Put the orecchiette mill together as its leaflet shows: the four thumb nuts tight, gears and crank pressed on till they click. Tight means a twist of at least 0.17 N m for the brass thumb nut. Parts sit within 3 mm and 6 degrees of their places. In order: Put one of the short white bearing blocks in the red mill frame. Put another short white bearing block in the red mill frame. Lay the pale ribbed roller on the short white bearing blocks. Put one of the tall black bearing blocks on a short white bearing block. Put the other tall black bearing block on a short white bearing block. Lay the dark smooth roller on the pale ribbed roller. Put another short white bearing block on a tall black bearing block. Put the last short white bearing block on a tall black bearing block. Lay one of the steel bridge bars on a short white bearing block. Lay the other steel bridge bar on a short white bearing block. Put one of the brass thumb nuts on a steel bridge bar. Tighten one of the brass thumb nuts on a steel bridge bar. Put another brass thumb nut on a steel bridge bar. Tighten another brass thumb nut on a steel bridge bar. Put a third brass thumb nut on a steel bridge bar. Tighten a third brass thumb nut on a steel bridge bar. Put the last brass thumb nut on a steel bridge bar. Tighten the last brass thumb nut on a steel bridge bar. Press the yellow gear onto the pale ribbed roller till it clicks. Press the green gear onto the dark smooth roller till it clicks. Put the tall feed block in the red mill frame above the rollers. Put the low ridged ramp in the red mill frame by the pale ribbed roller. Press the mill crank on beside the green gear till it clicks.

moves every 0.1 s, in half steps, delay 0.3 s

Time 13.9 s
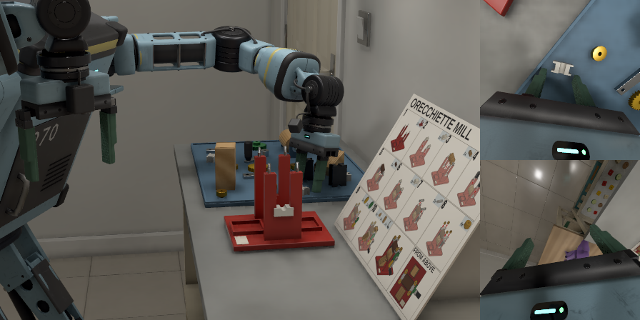C516 R442571494500600500573500569110e371538474 L537627639485598489440500580049e495558701

hold
L500476500e499482502
L499450497e499472502
L495418491e497460501
L488398482500494500500
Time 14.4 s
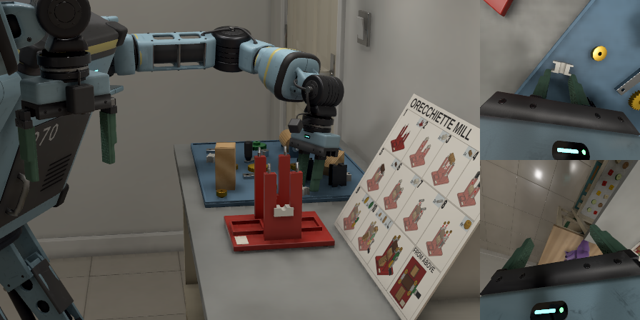C516 R442571494500600500573500569110e371538474 L537627639485598489440500580035e495558701

L477400462501472498500
L463416440503446499500e497450488
L453428423503430499500e497442477
Re500500500 L448432412500422500500e496440468
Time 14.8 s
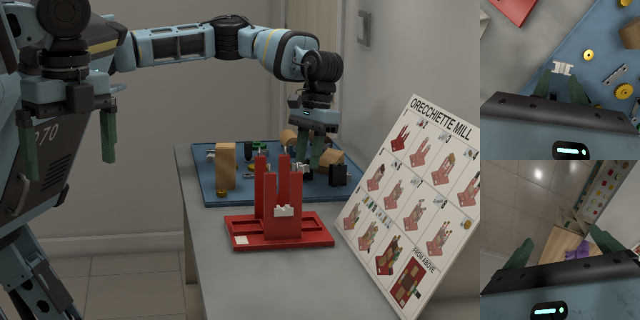C516 R442571494500600500573500569110e371538474 L536610637486598488439501579035e494550701

L445434406497418501500e495444461
L443438406497420501500e494448454
L451454418496432500500e493454456
L463480438495448502500e494468463
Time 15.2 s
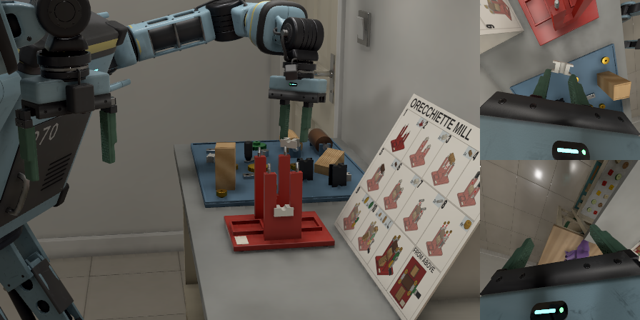C516 R442571494500600500573500569110e371538474 L526593621493599485409500541035e493538696

L479504467497470501500e499488478
L493520491
L500518500
hold
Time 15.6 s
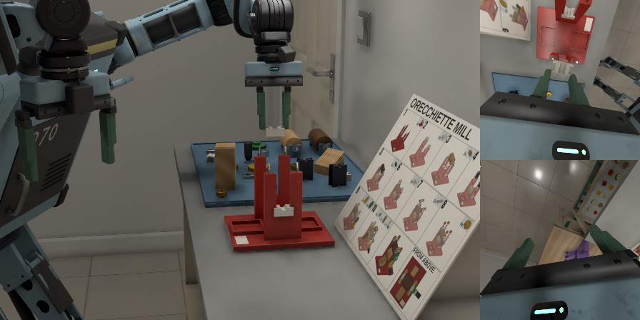C516 R442571494500600500573500569110e371538474 L516584603501598481400500491035e492528687

L500500500
hold
hold
L500518500
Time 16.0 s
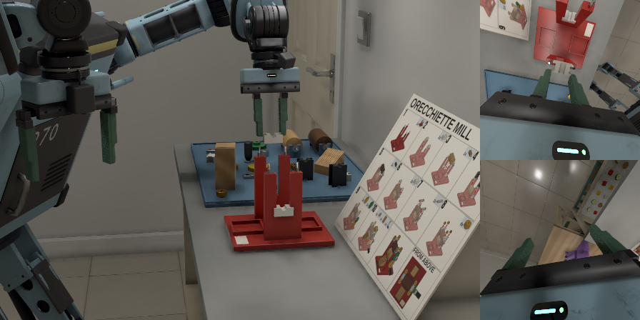C516 R442571494500600500573500569110e371538474 L515587602502598481401500487035e493529686

L498534499
L498534499
L499526502
L499526502502500501500
L500532500
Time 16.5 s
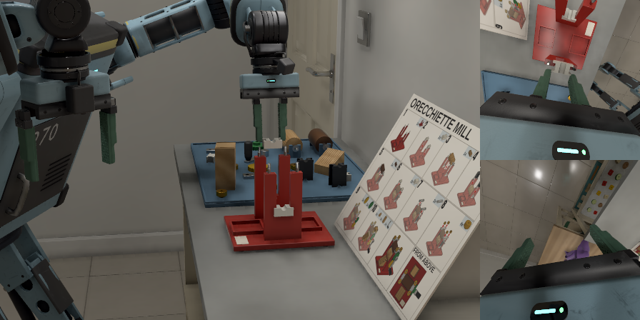C516 R442571494500600500573500569110e371538474 L515590602502598481401500487035e493530685

L498550499
L498566499
L498570499e508528497
L497564501e507522494
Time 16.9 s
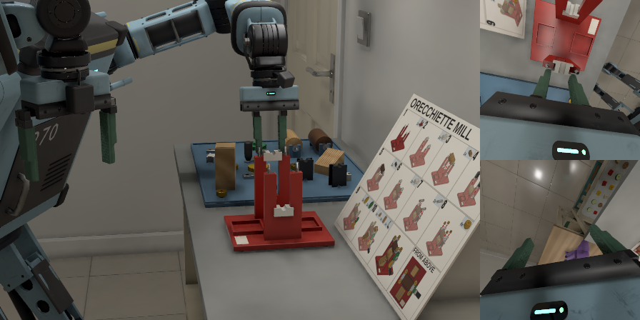C516 R442571494500600500573500569110e371538474 L515597602502598482401500487035e494533685

L497544501
L498522499500502500512
L496508498
hold
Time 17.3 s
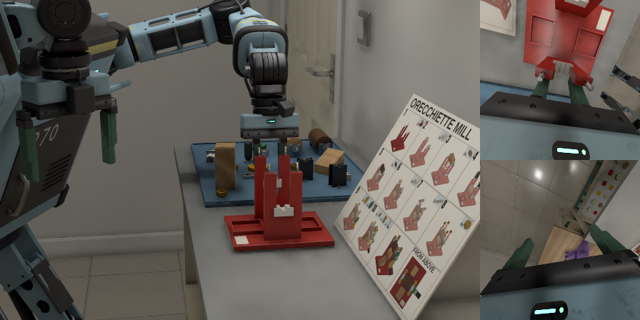C516 R442571494500600500573500569110e371538474 L515611602502598482401499486035e496539684

L500500500
R500500500
hold
hold
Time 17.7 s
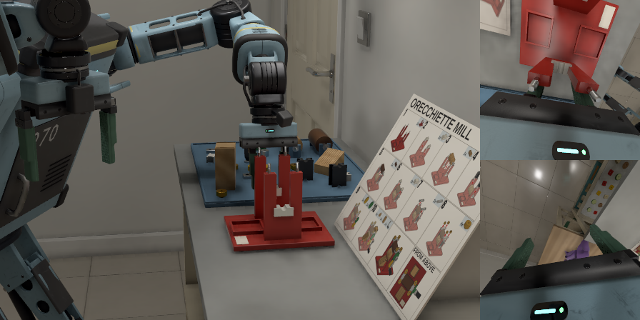C516 R442571494500600500573500569110e371538474 L515614601502598482401499487047e496541683

L502478501
L502452501
L502428501
L500418500
L501410498500498500500
L504414506e486460507
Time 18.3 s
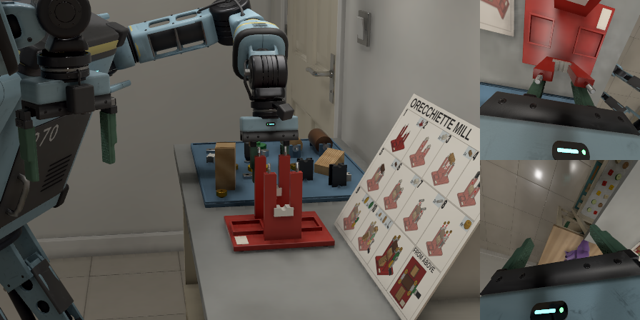C516 R442571494500600500573500569110e371538474 L515609602502598482401499487047e496539684

L509436541502500501500e483466534
L515464581504500500514
L519498613506500501500
L522516625506500501500
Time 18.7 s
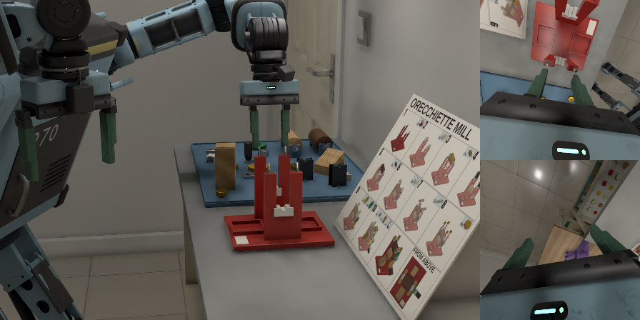C516 R442571494500600500573500569110e371538474 L515590602502598482401499486047e493531686

L523524630506500501500
L523524630506500501500e466528594
L523524628506500501500e461524586
L523524630506500501500e457524579
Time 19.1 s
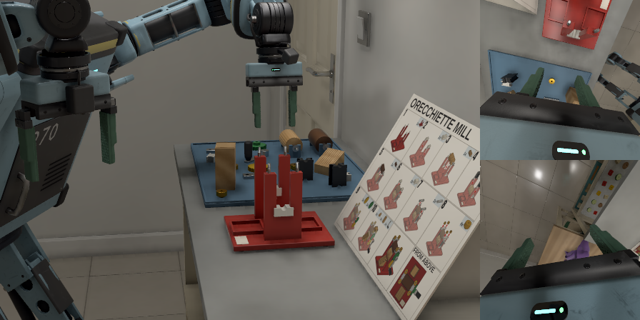C516 R442571495500600500573500569110e371538474 L518588624502599485401500487061e489531703

L523524630506500501500
L521526629508500501500
L521524629508500501500
L523524630506500501500
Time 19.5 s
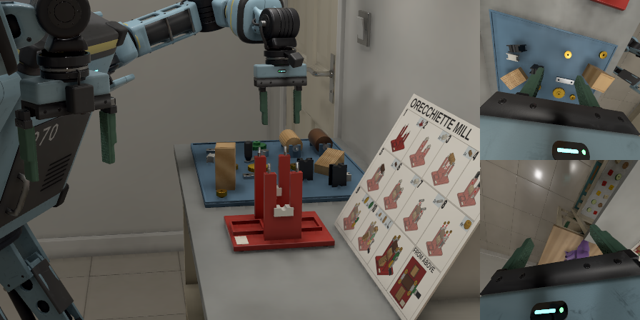C516 R442571494501600500573500569110e371538474 L523593653501599489401500487061e480537723

L523524630506500501500
L523524630508500501500e461520535
L523524628509500499500
L520524624507500499500
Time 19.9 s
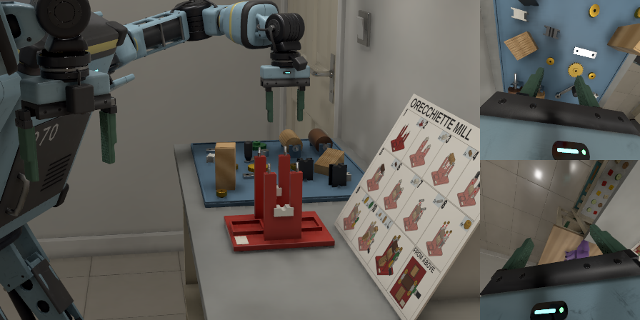C516 R442571494501600500573500569110e371538474 L527598681501600493401500487061e469545736

L518528610506500501500
L516532585
L509534545504500500500
L503530514
